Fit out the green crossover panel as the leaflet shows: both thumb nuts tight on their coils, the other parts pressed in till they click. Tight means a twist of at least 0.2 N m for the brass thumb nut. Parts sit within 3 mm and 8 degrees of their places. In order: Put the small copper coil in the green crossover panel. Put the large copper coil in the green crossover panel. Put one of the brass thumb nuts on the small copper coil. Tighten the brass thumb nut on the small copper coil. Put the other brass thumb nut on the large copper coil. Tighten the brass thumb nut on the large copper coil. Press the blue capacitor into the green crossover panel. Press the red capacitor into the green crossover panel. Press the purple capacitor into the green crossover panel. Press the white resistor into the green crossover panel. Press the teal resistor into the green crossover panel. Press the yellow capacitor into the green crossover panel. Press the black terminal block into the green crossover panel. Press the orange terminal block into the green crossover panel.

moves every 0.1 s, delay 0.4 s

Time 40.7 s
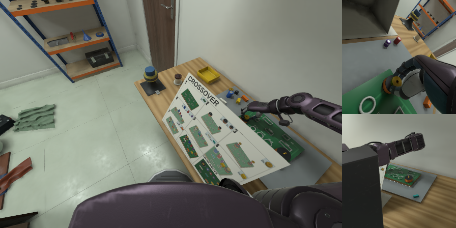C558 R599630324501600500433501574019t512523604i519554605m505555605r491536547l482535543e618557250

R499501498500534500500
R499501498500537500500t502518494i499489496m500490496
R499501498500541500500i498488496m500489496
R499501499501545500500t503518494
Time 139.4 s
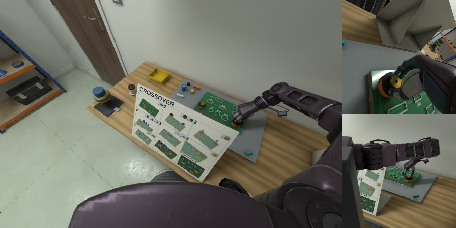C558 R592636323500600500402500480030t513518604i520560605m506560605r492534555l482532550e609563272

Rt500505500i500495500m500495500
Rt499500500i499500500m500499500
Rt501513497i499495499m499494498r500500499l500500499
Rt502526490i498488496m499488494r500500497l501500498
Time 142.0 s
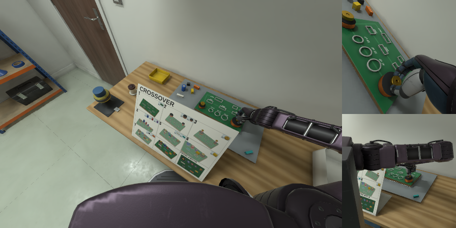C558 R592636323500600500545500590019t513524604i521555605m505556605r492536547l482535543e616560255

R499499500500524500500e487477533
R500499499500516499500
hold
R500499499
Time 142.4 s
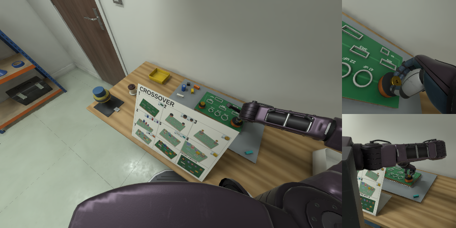C558 R592636323499600500585500553019t513524604i520555605m505555605r492536547l482535543e612560267

hold
Rt502517494i498492498m500491497
R500499499500497500500t501508498i499497499m500496499
R500499499500493500500t500499500i500501500m500501500
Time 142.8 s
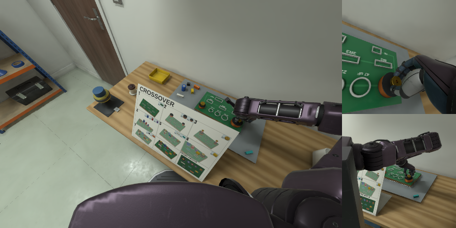C558 R592636323500600500593500537019t513524604i520555605m505555605r492536547l482535543e609556273

R500499499500477500500t500498500i500503500m500503500
R499500499500457501500t500496500i500504500m500505500
R499500499500442500500e520505447
R499499498500438500500i500501500
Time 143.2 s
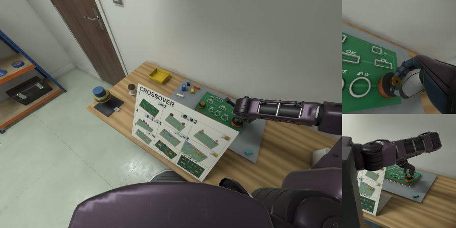C558 R592636323500600500592500540021t513522604i520555605m506556605r492536547l482535543e610556272

R500498499501441500500i500501500r500500501l500499501
R499498500501448500500r500498505l500498504
R499499500501453501500i500501500l500499503
R499499500501459501500r500499503l501498503
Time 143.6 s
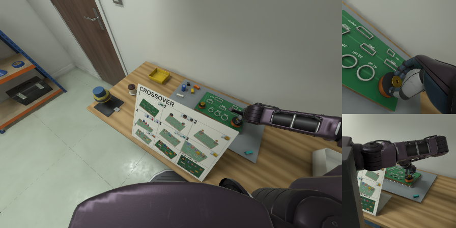C558 R592636323500600499549501587028t513519604i520559605m506560605r492536547l482535543e616557257

R499498501501466501500i500501500r500500502l501499502
R499498501501470500500r500500502l501499503
R499499501501471500500l500500502
R499500500501469500500r500500502e498504507
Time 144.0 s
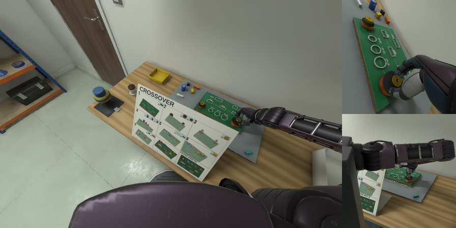C558 R592636323500600498487502599029t513518604i520560605m506560605r492534551l482534546e618556248

R499500500500466500500r500500502l500500501
R498499500500464500500l500500501
R498498501500460501500
R497499500500451501500
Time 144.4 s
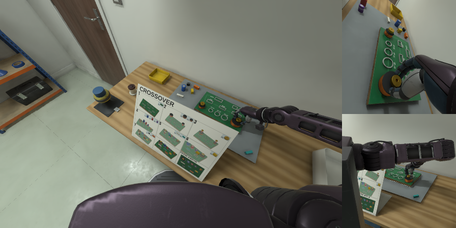C558 R593636323500600499450501586030t513518604i520560605m506560605r492534554l482533549e617556250

R497500500501443500500
R498500500501438500500
R499499500500445500500
R499499500499464500500
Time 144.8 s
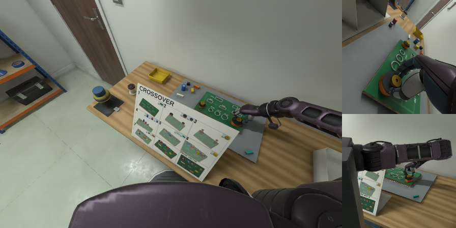C558 R592635323500600499413501549030t513518604i520560605m506560605r492534555l482533550e615558258

hold
hold
hold
Rt500502500i500499500m500498500
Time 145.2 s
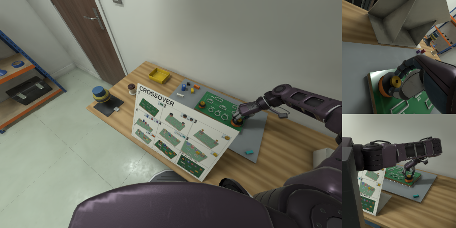C558 R592635323499600500402499482030t513518604i520560605m506560605r492534555l482533550e609561272

Rt500505500i500496501m500495500
hold
Rt500504500i500496500m500495500
Ri499499499m500499499
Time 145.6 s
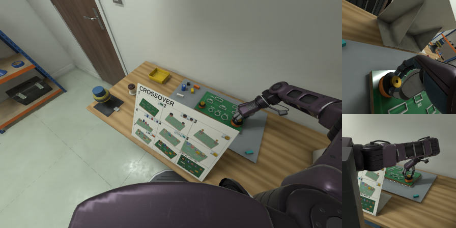C558 R592635323499600500402499480029t513519604i520560605m506560605r492534555l482533550e609562273

Rt501515496i499493498m499493497r500500499l500500499
Rt502526490i498488496m499488494r500500497l501500498
R499499499500515500500t503528488i498487496m499487494
R499499499500535500500t503526489i498487496m500486495l501501498
R499499499500550500500t502519493i499490497m500490496r500500498l501500498
R499499499501555500500t502518494m500490497r500500498
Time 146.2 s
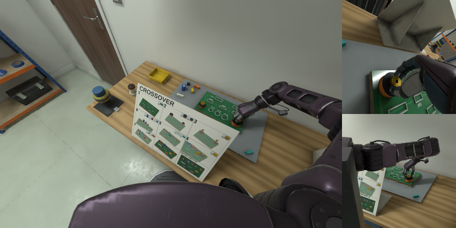C558 R592635323500600500402500480020t513523604i520556605m505556605r492534555l482533549e609561273

R499499499501554500500t502519493m499489496r500500498l500500498
R499499499500550500500t502520493r500500498l500500498e510490468
R499500499500546500500r500500498
R499499500500538500500t502519493r500500498l500500498
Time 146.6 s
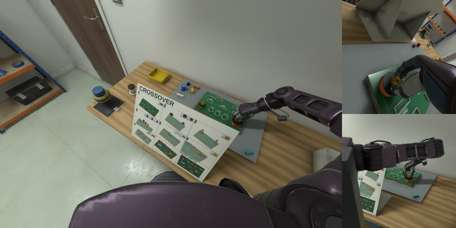C558 R592635324500600499403500525019t513524604i520555605m506556605r492534552l483533547e614560261

R499499499501533500500t502518494i498491498m500490496l500501499
R499499500500530500500
R499500499500530500500t501517495r499501499l500501499
R499500499500531500500t501514496i499493498m500492497
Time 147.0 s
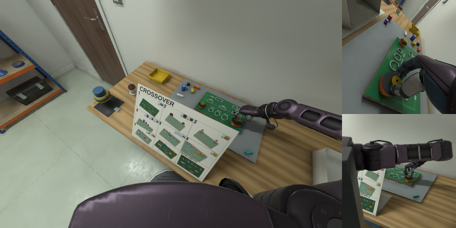C558 R592636323500600499438501579019t513524604i520555605m505556605r492534549l482533545e617557250

R499500499500533500500t500511497i499495498m500493498l500501499
R499500500500536500500t501511497i499494499r500501499
R500499500500543500500t501513496i499493498m499492497
R500499500500550500500t502517494i499491497m499490496r500501499
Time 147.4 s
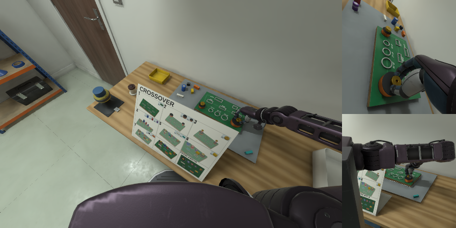C558 R592636323500600499474501596019t513524604i520556605m505556605r492534548l482534543e618557247

R500500500500555499500i499491497
R500500500500554499500
R500499500500545499500t502519493m500490496e489505534
R500499500500535500500t502521493i498491498
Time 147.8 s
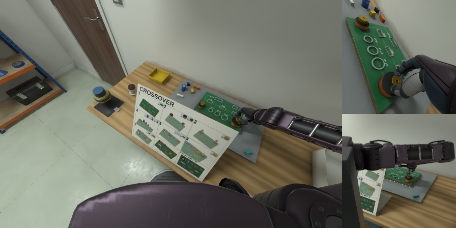C558 R592636323499600499524501597019t513524604i520556605m505556605r491535547l482535543e617559252

R499499500500528500500i498490497m500489496e489492529
R499500499500526500500t502522492m499490496e487480533
R500499499500518499500t502518494i499492498m499491497
Rt501513497i499495499m499494498
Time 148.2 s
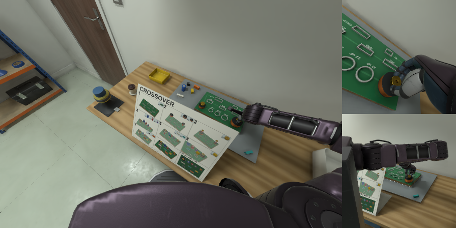C558 R592636323500600500578500563019t513524604i520555605m505555605r491536547l482535543e613561263

R500499499t501512497m500494498
Rt501514496
Ri499494498
R500499499499498500500t501508498i500497499m500496499
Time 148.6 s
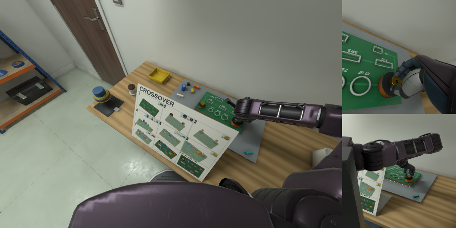C558 R592636323500600501593500537019t513524604i520555605m505555605r491536547l482535543e610556272

R500499499500495500500t500501500i500499500m500499500
R500499499500483500500t500498500i500502500m500502500e507496487
R499500499500463501500t499496500i500504500m500504500
R499500499500446501500t499496500i500505500m500506500e519504452
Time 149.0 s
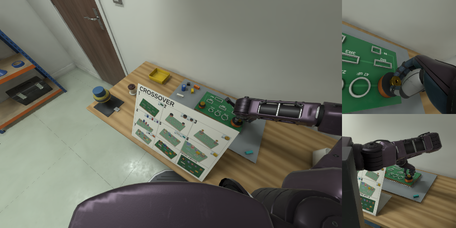C558 R592636323500600500593500537019t513523604i520555605m505555605r491536547l482535543e610556272

R499500499500439500500m500504500
R499498499501440499500r500500502l500499503
R499498500501445500500r500499503
R499499500501451501500r500498506l500498505
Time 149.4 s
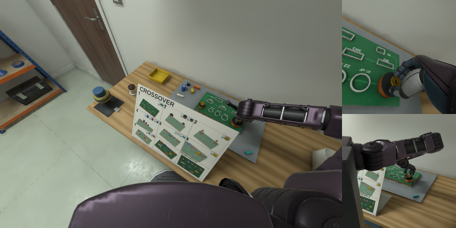C558 R592636323499600499577501564025t513520605i520558605m505558605r491536547l482535543e614556263

R499499500501457501500r500500504
R499498500501464500500r500500502l500500503
R499498501501470500500r500500502l501500501
R500499501501472500500r500500502l501500501
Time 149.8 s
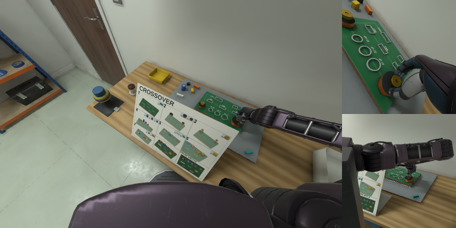C558 R592635323500600498512501599031t513517605i520560605m505561605r492535549l482534545e617556250

R500500501501471500500l501500501
R499500500500467500500t500501500r500500502l500500501
R498499500500465500500l500500501
R497499500500462501500
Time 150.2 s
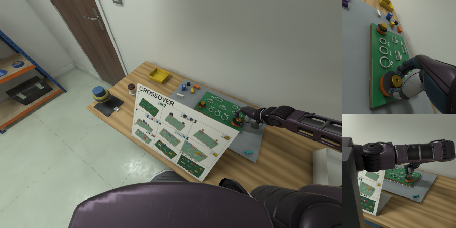C558 R592635323500600499466501594031t513517605i520560605m505561605r492534553l482533548e618556249

R497499500500455501500r500499501
R498499500501446501500e488514534
R498499501501439500500
R498501499500440500500
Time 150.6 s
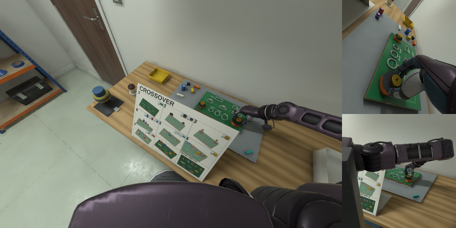C558 R593635323501600499430501572030t513518605i520561605m505561605r492534555l482533550e616556254

R498500500500455500500
hold
R500499499500494499500
hold
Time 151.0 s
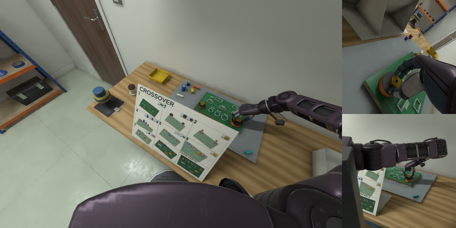C558 R592636323500600501400500509030t513518605i520561605m505561605r492534556l482533550e611562268

hold
Rt500506500i500495500m500495500
hold
Rt500506500i500495500m500495500
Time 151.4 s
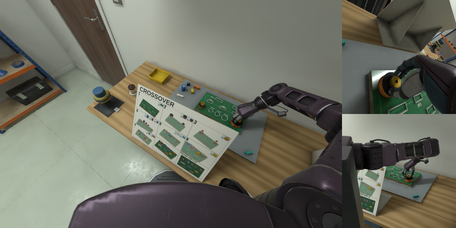C558 R592636323499600500402499480030t513518605i520561605m505561605r492533556l482533550e609563272

Rt500504499i499499500m500499500
Rt501516495i499494498m500494497r500500498l500500499
Rt502526490i498489496m500489495l501500498
R499499500500508500500t502523491r500500497
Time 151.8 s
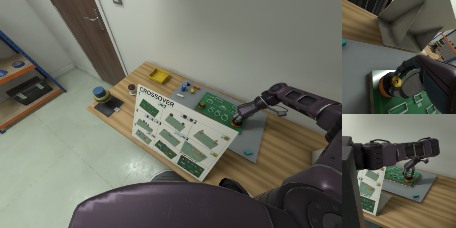C558 R592636323500600500402500479022t513522605i520556605m505557605r492533556l482533550e609563272

R498499499500527500500t502523492i499489497m499488496l501500498
R498499499500544500500r500500498l500500498
R499499499500554500500t502522492m499489496r500500498l500500498
R499499500500554500500t502520493i498491498m500491497r500500498l500500498
R499499500500552500500t502517494i498493498m500492497r500500498
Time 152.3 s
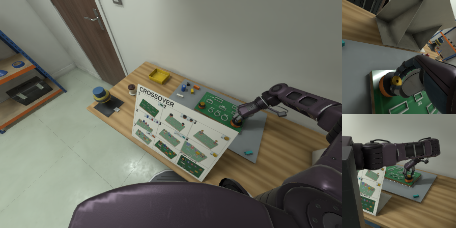C558 R592637323500600500400500492019t513524604i520555605m505556605r492533553l483533548e610563269

R500499500500548500500t502515495i498494498m500493497r500500498l500501498
R500499500501541500500t501513496i499494498m500494498r500500498
R500499500501535500500t501512497r500501498l500501498
R499499500500531500500t500513496i499492498m500493497
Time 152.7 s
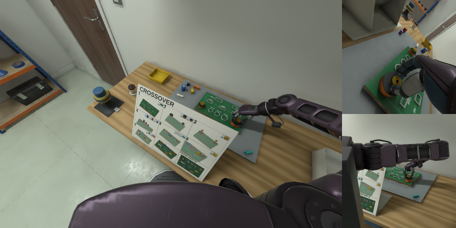C558 R592636323501600499419501559019t513524604i520555605m505556605r492533551l482533546e616560255

R499499500500530501500t500515496m500492497r500501499l500501499
R499500500500531500500r500501499
R499499500500532500500t501512497i498494499m500494498
R499499500500534500500
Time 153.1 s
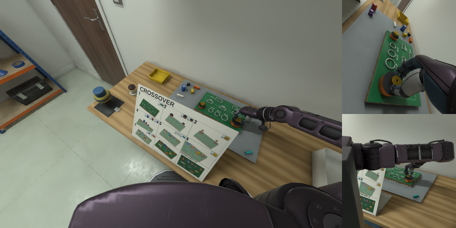C558 R592636323501600500457501590019t513524604i521556605m505556605r492534549l482534544e618558248

R500499500500540500500t502512496i498493498r499501499
R500499500501548500500t501511497i499493498
R500499501501553499500t501510497e494507527
R500499500501555500500t500511497r500501499
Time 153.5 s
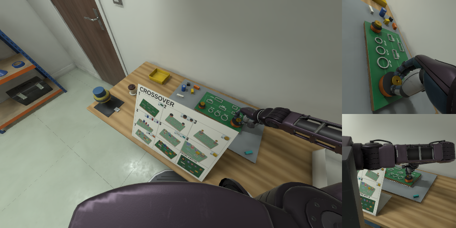C558 R592636323500600499497501600019t512524605i520556606m505557605r492535548l482535543e618558248

R500499500500549500500t500512497e489504536
R500499500500538500500t501513496
R500499499499530499500e490498527
R499500499499527500500i499495498e487485533
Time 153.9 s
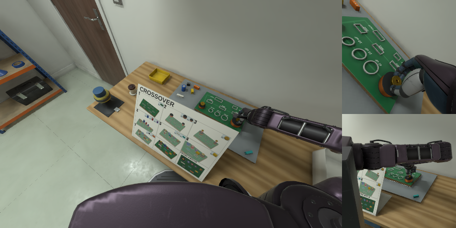C558 R592636323499600500559500581020t513523605i520555605m505556605r491536547l482535543e616561256

R500499499499522500500e488478530
R500498499500512499500t501514496i499493498m500494498
Rt501517495i498492498m500493497
Rt502520494i498491498m500492497
